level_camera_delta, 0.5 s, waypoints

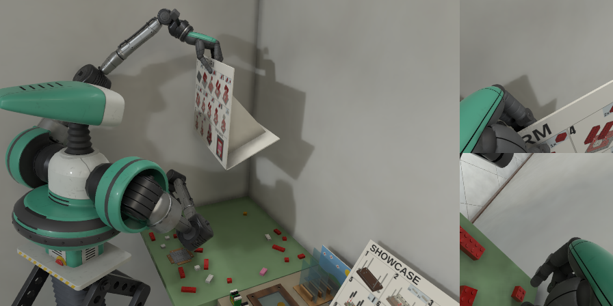R -310 836 1306, -14 93 33, -93 0 -37, 10, tips 15 29 125, 15 65 126, 6 44 73, -10 40 66, -21 39 60. L -45 204 1206, 28 92 -29, -95 22 -21, 0, tips 15 -35 124, 21 -48 125, 4 -46 123, -12 -44 121, -28 -49 109. Base. Camera 878, 1 38 92, 100 -3 0

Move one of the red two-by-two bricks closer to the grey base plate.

R495529501500497500499t500499499i499500500m500499500r500501499l500499499 L500499500500500500500t501473488i497523487m501512491r500501499l500500500
